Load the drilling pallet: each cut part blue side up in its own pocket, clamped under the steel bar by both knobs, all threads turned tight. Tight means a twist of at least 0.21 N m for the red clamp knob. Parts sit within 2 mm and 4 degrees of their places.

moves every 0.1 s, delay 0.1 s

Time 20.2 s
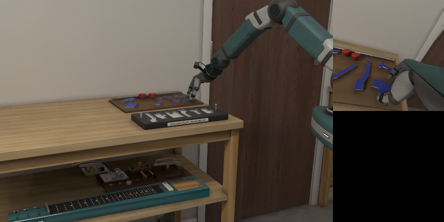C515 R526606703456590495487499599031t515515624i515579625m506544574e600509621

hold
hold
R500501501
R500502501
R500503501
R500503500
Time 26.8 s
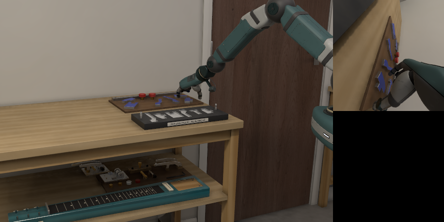C515 R525604702509580559402498517058t516496624i515595626m506544573e597507617

R501496502489512511500
R500497502490513511500
R501498503491513511500
R501498502492513511500
R501498502493514511500
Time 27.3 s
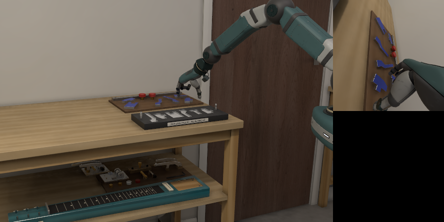C515 R525603702513593534408498540056t515498624i515595626m506544574e597509619

R501499501493514511500
R501499502494515511500
R502499502495515511500
R502499501496515511500
R502499501497515511500
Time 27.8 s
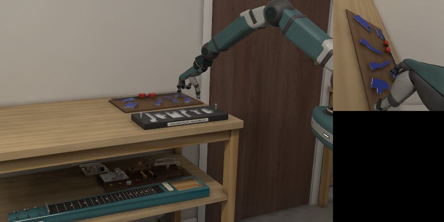C515 R525603702508599512422499563056t515498624i515595626m506544574e597511620

R502500501497515511500
R502500501497515511500
R502500500498516511500
R502500500499516512500
R502500500500515511500
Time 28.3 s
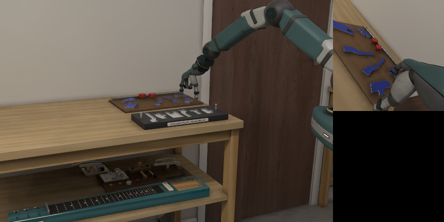C515 R525603702494600497443499582056t515498624i515595626m506544574e598511621

R502500500501515511500
R502500500501515512500
R502500499501515512500
R502500499502515512500
R502501499503514512500
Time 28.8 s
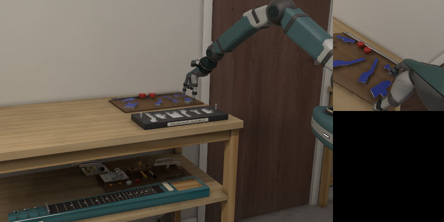C515 R525603703474596492468499595056t515498624i515595626m506544574e599509621

R502501499504514512500
R502501498505514513500
R502502498505513513500
R501503498506512513500
R501504499507512513500
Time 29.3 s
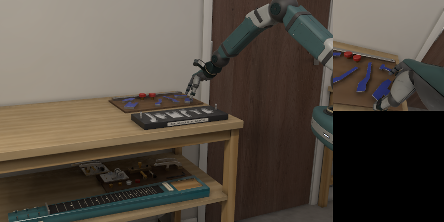C515 R525603703451587496491499600056t515498624i515595626m506544574e601507620

R501505498508512514500
R502507498508510513500
R501510498506507509500
R501511499503504505500
R500508500
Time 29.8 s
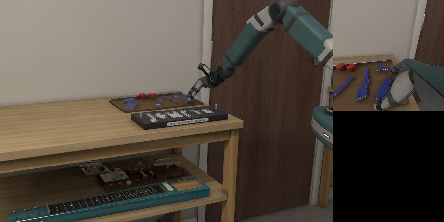C515 R526607702433574505507500600056t515498624i515595626m506544574e600509621

R500503500501500501500
hold
R500500500500500500500
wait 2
R501500501t500506500i500495500
Rt500512500i500489500
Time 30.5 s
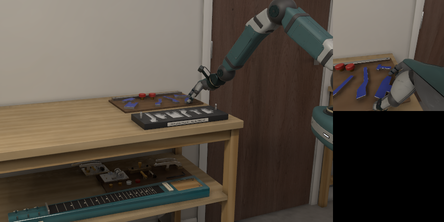C515 R525608703433574505507500600055t515499624i515594626m506544574e600509621

Rt500512500i500489500
Rt500511500i500490500
Rt500501500i500499500
Rm500500498
R500499500499499499500
R499499501497496495500m500500497
R499498502494493490500t500503500
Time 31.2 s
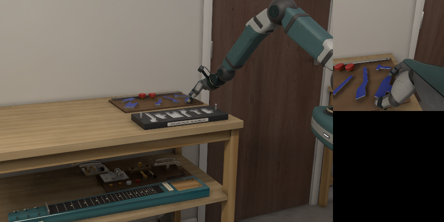C515 R525608703435576504505499600045t515506624i515588625m506544572e600509621

R499498502492491488500
R499498502492490488500
R498499502493489488500
R498499502494488488500
R498499502495487488500
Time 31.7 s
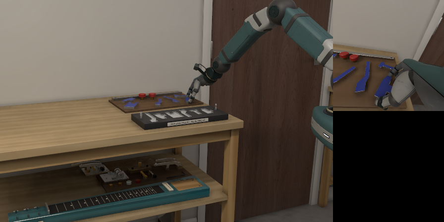C515 R525608703454589495489500599045t515506624i515589625m506544571e599510622

R498499502495487488500
R498499501496487488500
R498499501497488489500
R499500500498492493500
R499500500
